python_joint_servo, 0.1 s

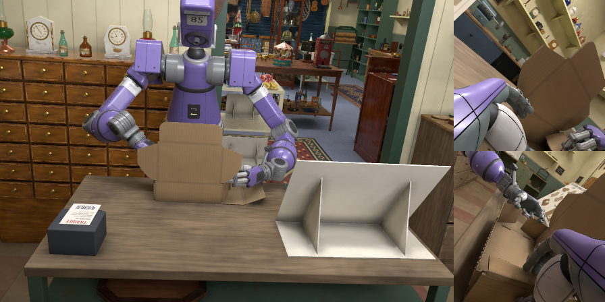R joints 50 37 -27 107 77 -73 -38, 460 -95 62, 5 18 -98, 28 94 19, 41, tips 15 19 125, 23 73 126, 6 76 125, -10 40 65. L joints 27 42 -21 94 141 -39 -19, 463 122 78, -5 -100 -6, -100 5 -8, 62, tips 20 -9 125, 24 -87 125, 9 -87 125, -10 -40 63. Torso joints 447. Base. Camera 1776 22 630, -94 7 -33, 5 100 7
right.servo_j([0.877, 0.647, -0.471, 1.873, 1.336, -1.274, -0.671])
right.gripper.move(0.041)
right.move_thumb(0.015, 0.019, 0.125)
right.move_index(0.023, 0.073, 0.126)
right.move_middle(0.006, 0.076, 0.125)
right.move_ring(-0.010, 0.040, 0.065)
left.servo_j([0.464, 0.730, -0.364, 1.638, 2.454, -0.672, -0.337])
left.gripper.move(0.062)
left.move_thumb(0.020, -0.009, 0.125)
left.move_index(0.024, -0.087, 0.125)
left.move_middle(0.009, -0.087, 0.125)
left.move_ring(-0.010, -0.040, 0.063)
torso.move(0.447)
base.move(0.000, 0.000, 0.000)

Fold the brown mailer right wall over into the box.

right.servo_j([0.879, 0.646, -0.472, 1.872, 1.335, -1.275, -0.670])
right.gripper.move(0.039)
right.move_thumb(0.015, 0.021, 0.125)
right.move_middle(0.006, 0.075, 0.125)
left.servo_j([0.465, 0.727, -0.368, 1.628, 2.451, -0.675, -0.339])
left.gripper.move(0.036)
left.move_thumb(0.016, -0.028, 0.123)
left.move_index(0.023, -0.074, 0.124)
left.move_middle(0.006, -0.074, 0.123)
left.move_ring(-0.010, -0.041, 0.061)
